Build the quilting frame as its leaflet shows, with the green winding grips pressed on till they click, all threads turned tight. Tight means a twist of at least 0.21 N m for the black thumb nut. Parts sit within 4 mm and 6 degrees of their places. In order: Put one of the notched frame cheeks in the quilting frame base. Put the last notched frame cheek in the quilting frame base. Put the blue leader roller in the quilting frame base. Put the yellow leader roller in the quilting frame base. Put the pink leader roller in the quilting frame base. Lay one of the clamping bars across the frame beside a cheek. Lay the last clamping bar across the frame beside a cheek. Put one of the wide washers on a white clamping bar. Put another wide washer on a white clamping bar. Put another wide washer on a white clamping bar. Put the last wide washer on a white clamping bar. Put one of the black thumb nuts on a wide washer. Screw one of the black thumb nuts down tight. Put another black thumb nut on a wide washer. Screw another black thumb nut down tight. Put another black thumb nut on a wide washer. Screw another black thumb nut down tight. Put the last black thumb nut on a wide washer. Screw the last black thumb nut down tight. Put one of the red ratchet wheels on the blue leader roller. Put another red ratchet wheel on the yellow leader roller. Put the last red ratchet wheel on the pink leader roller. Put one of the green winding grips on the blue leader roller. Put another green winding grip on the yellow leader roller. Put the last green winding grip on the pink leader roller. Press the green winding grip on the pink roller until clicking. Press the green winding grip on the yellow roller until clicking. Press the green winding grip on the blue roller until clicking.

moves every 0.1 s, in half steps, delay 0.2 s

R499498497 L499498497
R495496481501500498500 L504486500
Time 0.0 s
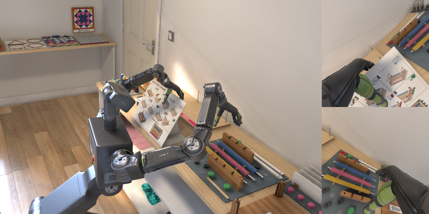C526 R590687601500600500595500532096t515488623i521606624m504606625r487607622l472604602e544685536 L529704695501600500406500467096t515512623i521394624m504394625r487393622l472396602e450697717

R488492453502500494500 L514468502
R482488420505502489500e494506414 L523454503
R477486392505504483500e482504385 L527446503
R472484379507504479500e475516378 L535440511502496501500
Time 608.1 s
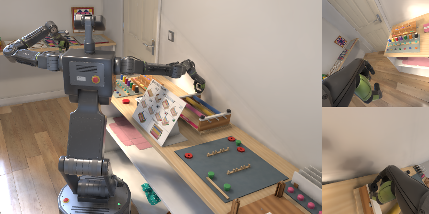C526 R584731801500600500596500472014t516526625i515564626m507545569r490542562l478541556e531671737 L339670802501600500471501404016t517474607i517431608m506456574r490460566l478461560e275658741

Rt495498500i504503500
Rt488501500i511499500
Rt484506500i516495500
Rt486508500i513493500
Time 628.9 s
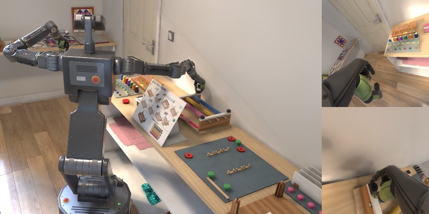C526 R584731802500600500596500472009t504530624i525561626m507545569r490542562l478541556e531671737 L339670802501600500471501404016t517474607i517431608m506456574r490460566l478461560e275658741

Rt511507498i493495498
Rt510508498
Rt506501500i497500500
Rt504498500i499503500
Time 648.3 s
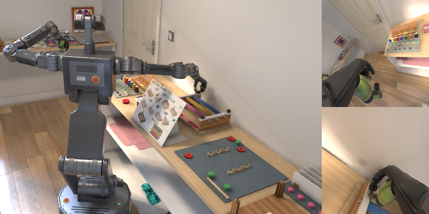C526 R584731802500600500580499560035t515522624i523571626m507572625r490540566l478539559e537663716 L339670802501600500471501404016t517474607i517431608m506456574r490460566l478461560e275658741

R498496498500440500500
R498496498502440498500
R496496498502440498500
R496496498500440500500
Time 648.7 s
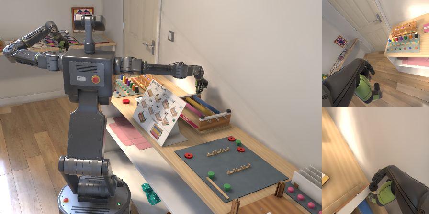C526 R584731801500600500546500589035t515522624i523571626m507572625r490540566l478539559e537664716 L339670802501600500471501404016t517474607i517431608m506456574r490460566l478461560e275658741

R496496500500450500500
R496496500500462500500
R496496498500480500500
hold
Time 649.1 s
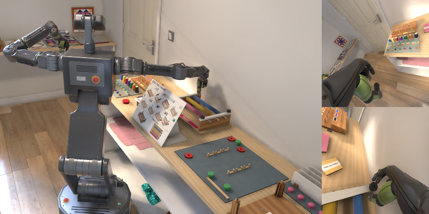C526 R584731802500600501509499600035t515522624i523571626m507572625r490540566l478539559e536668722 L339670802501600500471501404016t517474607i517431608m506456574r490460566l478461560e275658741

R498496496500498498500
hold
R498498498500500500500
hold
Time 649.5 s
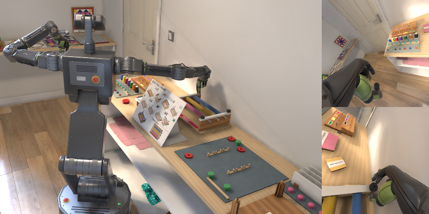C526 R584730801500600501503499600035t515522624i523571626m507572625r490540566l478539559e536668723 L339670802501600500471501404016t517474607i517431608m506456574r490460566l478461560e275658741

Rt500504500i500494500m500495500
hold
Rt500504500i500494500m500495500
Rt500504500i500494499m500495500
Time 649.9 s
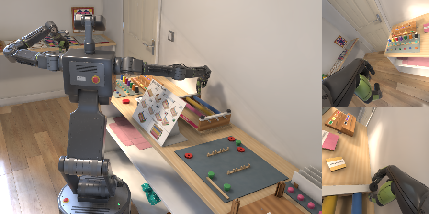C526 R584731802500600501503499600031t515523624i523569626m507570625r490540566l478539559e536668723 L339670802501600500471501404016t517474607i517431608m506456574r490460566l478461560e275658741

Rm500495500
Rt500503500i500499499m500499500
Ri500497499m500498499
Rt501514496i499492498m499493497r500500498l501500499
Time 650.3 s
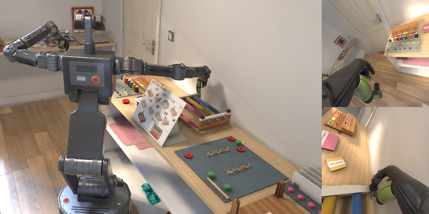C526 R584731802500600501503499600023t515527624i524564626m507565626r490540566l478539559e536668723 L339670802501600500471501404016t517474607i517431608m506456574r490460566l478461560e275658741

Rt502525491i498486495m499487494r500500497l501500497
Rt503529488i497484494m499485493
Rt503528489i497483494m500485493r500500497
Ri497484495m500485494r500500497l501500498
Rl501500498
Rr500500497l500500498
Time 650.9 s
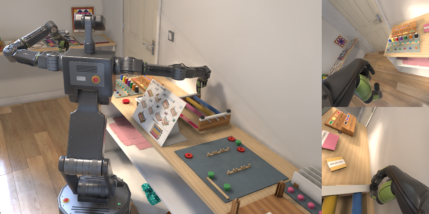C526 R584731801500600501503499600018t515530624i524563625m506564625r490540562l479539556e536668723 L339670802501600500471501404016t517474607i517431608m506456574r490460566l478461560e275658741

Rl500500498
hold
Rr500501497l500501498
hold
hold
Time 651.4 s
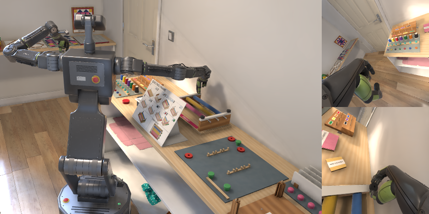C526 R584731802500600501503499600018t515530624i524563625m507564625r490540559l479539553e536668723 L339670802501600500471501404016t517474607i517431608m506456574r490460566l478461560e275658741

R498494496
Rt504528489r499501499l500501499
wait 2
R498496498500516500500r500502499
R498496498500532500500
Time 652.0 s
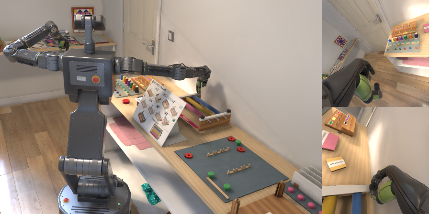C526 R584731801500600501503499600018t515530624i524563625m507564625r490542556l478541551e536668723 L339670802501600500471501404016t517474607i517431608m506456574r490460566l478461560e275658741

R498496496500536500500
R498496496500538500500
R498496496500538500500
R498496496500538500500
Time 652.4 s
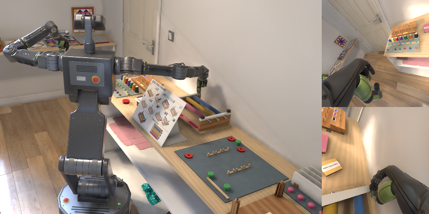C526 R583731802500600501524499597019t514530624i524563626m507564625r490543556l478541551e537665717 L339670802501600500471501404016t517474607i517431608m506456574r490460566l478461560e275658741

R498496496498538500500
R498496496498538498500
R498496496500538498500t508528489
R500496496500538500500
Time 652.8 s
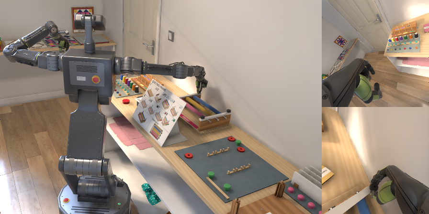C526 R583731802500600501550500587018t512530623i524563625m507564625r490543556l478541551e537663715 L339670802501600500471501404016t517474607i517431608m506456574r490460566l478461560e275658741

R500496496498538500500
R498496496498538500500
R498496496500540500500t510528489i497483494m498484493
R500494496500538500500
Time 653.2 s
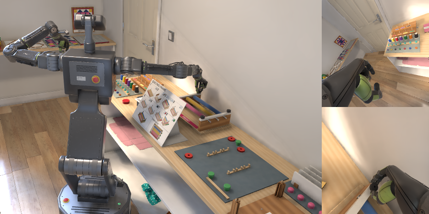C526 R583731802500600501571499570018t512530623i524563625m507564625r490543556l478541551e537663716 L339670802501600500471501404016t517474607i517431608m506456574r490460566l478461560e275658741

R498494496498528500500
R498494496498520500500
R500494496500514498500e501496510
R500494496500514498500t512528488
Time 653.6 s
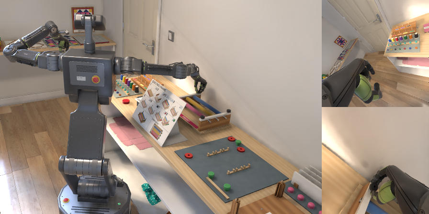C526 R583731802500600501585500552018t512530623i524563626m506564625r490543556l478541551e537664718 L339670802501600500471501404016t517474607i517431608m506456574r490460566l478461560e275658741

R498494496500514500500
R498494496500514500500
R498494496500514500500
R498494498498514500500
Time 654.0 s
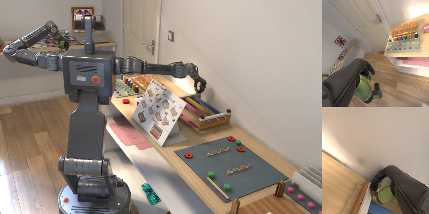C526 R583731802501600501590499544018t512530623i524563626m506563625r490543556l478541551e537664719 L339670802501600500471501404016t517474607i517431608m506456574r490460566l478461560e275658741

R498494498498514500500
R498494498500514500500
R498494498500514500500t512528488i496482493
R498494498500514500500
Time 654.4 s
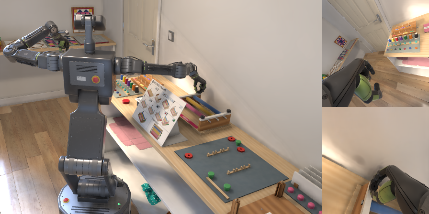C526 R583731802501600500594499535018t512530623i524563626m506563625r490543556l478541551e536665721 L339670802501600500471501404016t517474607i517431608m506456574r490460566l478461560e275658741

R498494498500514500500
R498494496500514500500t513529488
R498494496500514500500
R498494498500514500500
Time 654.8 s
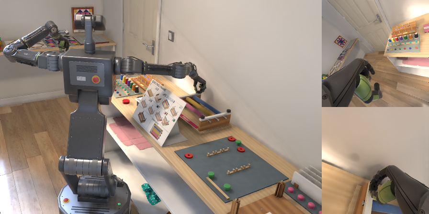C526 R584731802501600501597499526018t512530623i524563625m506563625r490543556l478541551e536666723 L339670802501600500471501404016t517474607i517431608m506456574r490460566l478461560e275658741

R498494498500514500500
R496494498500514500500
R498496498500496500500
hold
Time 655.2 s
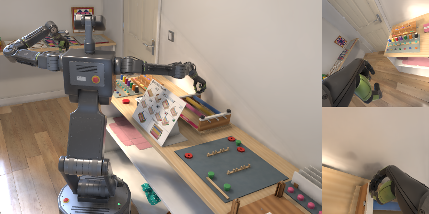C526 R584731802501600501598499517018t513530624i524563626m506563625r490543556l478541551e536666725 L339670802501600500471501404016t517474607i517431608m506456574r490460566l478461560e275658741

Rt514529488m500487494
hold
hold
Rt509520494i498488496m499492497
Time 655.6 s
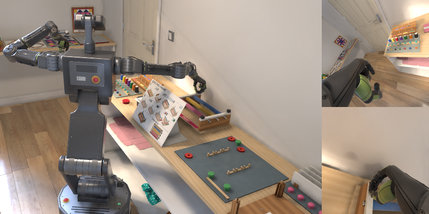C526 R584731801501600501598499521018t514529624i523563625m507562625r490543556l478541551e536666724 L339670802501600500471501404016t517474607i517431608m506456574r490460566l478461560e275658741

Rt502505499i500497499m499498499
Rt500499500i500502500m500501500
Rt500497500i500504500m500504500
Rt501494500i499507500m500506500r500499501l500500501
Rt502493500i500508500m500508500r500498504l500500503
Rt501496500i500505500m500505500r500499503l500499503
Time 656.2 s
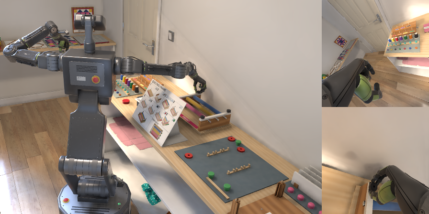C526 R584731801500600501598499520024t513527624i524566626m506565625r490543556l478541551e536666724 L339670802501600500471501404016t517474607i517431608m506456574r490460566l478461560e275658741

Rt501499500r500498506l501498505
Ri500499500r500499504l500499503
Rl500500503
Rr500500502l500500502
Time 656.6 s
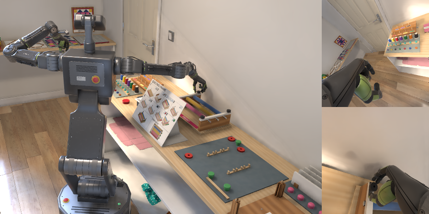C526 R584731802500600501598499520035t515522624i524572626m506571625r490541561l478540555e536666724 L339670802501600500471501404016t517474607i517431608m506456574r490460566l478461560e275658741

Rr500500502
Rr500500502
R498490498t500492500i500509500m500509500r500500502l501500501 L494492500
R498470498t500487500i500513500m500513500r500500502 L484476503506500498500
R490446499 L472456508512500497500
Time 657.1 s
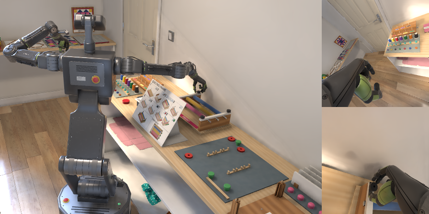C526 R584730801500600500598500520037t515521624i524572626m506573625r490540565l478540558e536666724 L338670802501600500471501404016t517474607i517431608m506456574r490460566l478461560e275658741

R467428510l500499501 L457434514518500493500
R443422521t500498500 L447418517526500491500
R420422534500494500500 L443412519533498490500
R408424541500488500500 L443412519535498490500
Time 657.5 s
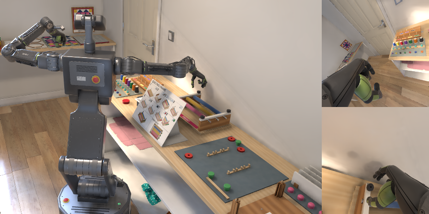C526 R579719803500600501598499520059t515510624i524584626m506584625r490540566l479539559e536664722 L332659805504599511471512405016t517474607i517431608m506456574r490460566l478461560e274657738

R411424545500480500500 L447414519532500492500
R422426544498476500500 L451420517526500493500
R442440533498480502500 L463440512518500495500
R459460522500488502500 L478460507510500497500
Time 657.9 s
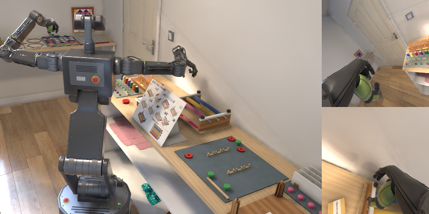C526 R559701814501600500594499533059t515510624i524584626m506584625r490540566l479539560e535663728 L319638811511593536473538411016t517474607i517431608m506456574r490460566l478461560e272655731

R482480507 L490480501504500498500
hold
R500498496500500500500
hold
